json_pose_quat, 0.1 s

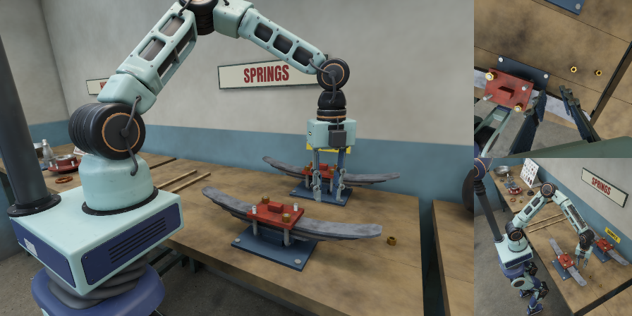R 365 -341 154, -1 0 -100, 58 -81 -1, 34. Base. Camera -233 -484 431, 79 54 -29, 55 -83 -6
{"arm": {"position": [0.365, -0.341, 0.154], "rotation": [0.002, -0.952, -0.305, 0.003], "gripper": 0.034}, "base": [0.000, 0.000, 0.000]}

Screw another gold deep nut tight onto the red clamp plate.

{"arm": {"position": [0.385, -0.356, 0.142], "rotation": [0.005, -0.866, -0.500, 0.000]}}
